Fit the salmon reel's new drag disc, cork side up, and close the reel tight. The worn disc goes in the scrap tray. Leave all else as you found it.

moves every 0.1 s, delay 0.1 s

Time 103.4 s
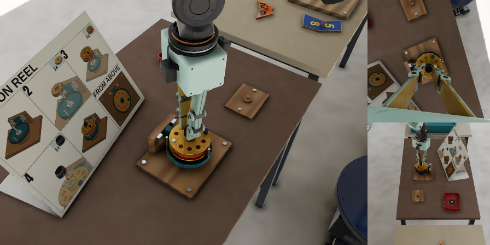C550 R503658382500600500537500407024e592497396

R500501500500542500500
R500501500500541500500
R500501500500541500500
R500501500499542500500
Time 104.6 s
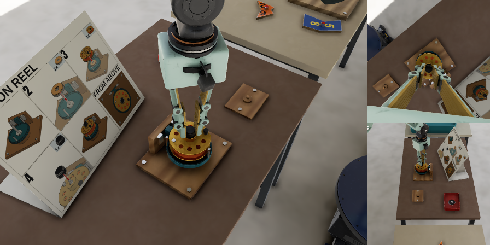C550 R503658382500600500401500488024e592497396

R500501500500541500500
R500501500500541500500
R500501500500541500500
R500501500500542500500
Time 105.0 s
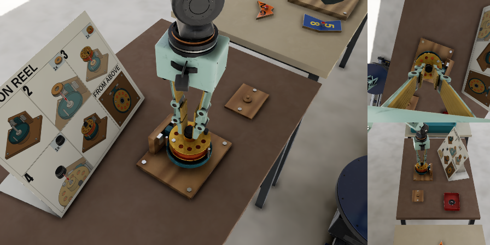C550 R504658382500600500411500546024e592497396

R500501500500542500500
R500501500500541501500
R500501500500539500500
R500501500500526500500
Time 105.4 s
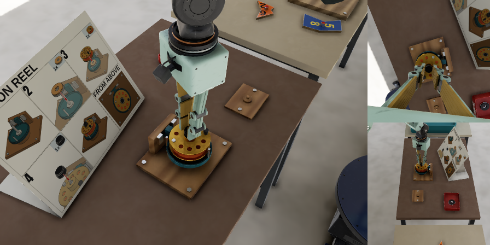C550 R504658382500600500453500589024e592497396

R500501500500511500500
hold
hold
R500501500500499500514
hold
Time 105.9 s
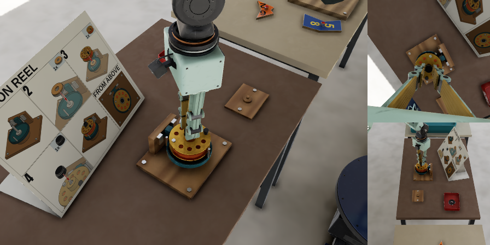C550 R504658382500600500469500595024e592497396

hold
hold
R500499500500498500500
R500499500500485500500
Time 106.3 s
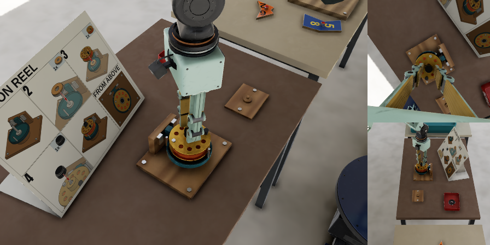C550 R504659382500600500469500595038e592497396

R500500500500469500500
R500500500500460500500
R500500500500458500500
R500499500500458500500
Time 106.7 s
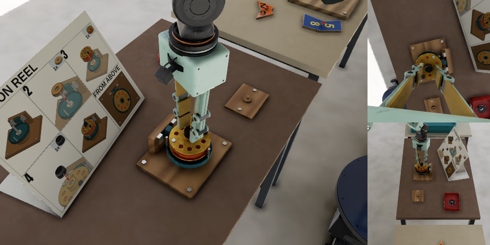C550 R504658382500600500431500572038e592497396

R500499500500459500500
R500500500500459500500
R500500500500459500500
R500500500500458500500
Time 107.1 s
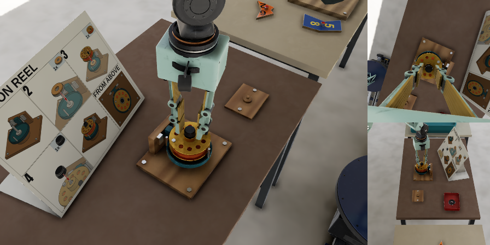C550 R504658382500600500404500527038e592497396

R500500500500459500500
R500500500500459500500
R500500500500459500500
R500500500500459500500
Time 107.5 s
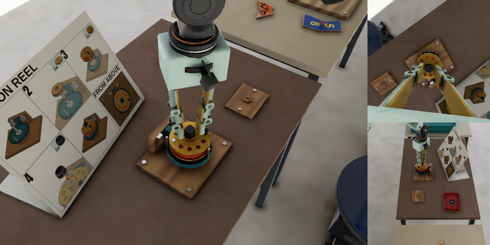C550 R504658382500600500406500467038e592497396

R500500500500459500500
R500500500500459500500
R500500500500459500500
R500500500500459500500
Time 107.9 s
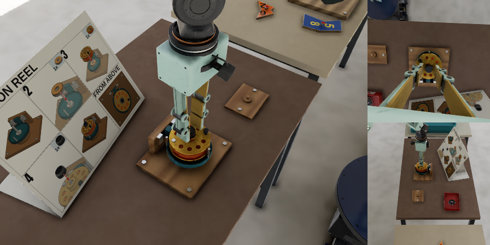C550 R504658382500600500448500415038e592497396

R500500500500459500500
R500500500500458500500
R500500500500459500500
R500500500500459500500
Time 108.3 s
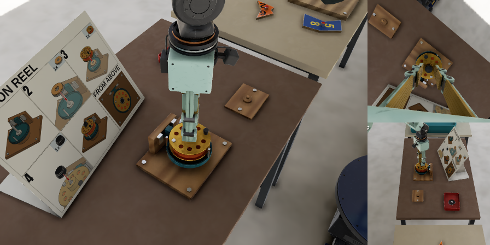C550 R504658382500600500498500400038e592497396

R500500500500459500500
R500500500500458500500
R500500500500459500500
R500500500500459500500
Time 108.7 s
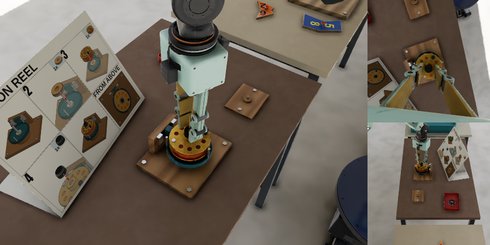C550 R504658382500600500556500417038e592497396

R500500500500459500500
R500500500500459500500
R500500500500459501500
R500500500500459501500
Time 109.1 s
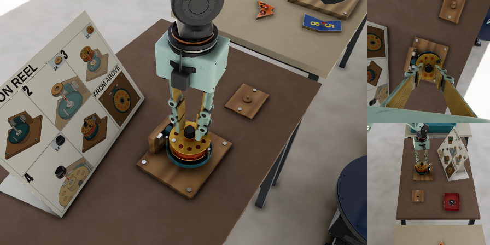C550 R504658382500600500596500470038e592497396

R500500500500459500500
R500500500500459500500
R500500500500459500500
R500500500500459500500
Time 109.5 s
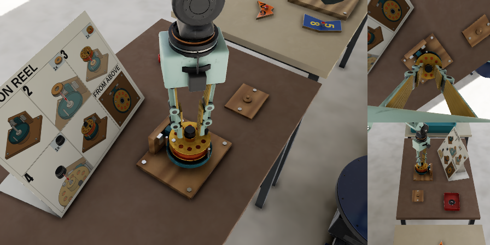C550 R504658382500600500597500523038e592497396

R499500500500459500500
R500500500500459500500
R500500500500459500500
R500500500500459500500
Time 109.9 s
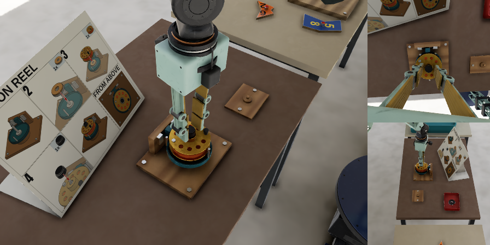C550 R504658382500600500567500574038e592497396

R500500500500459500500
R500500500500460500500
R500500500500472500500
R500500500500488500500
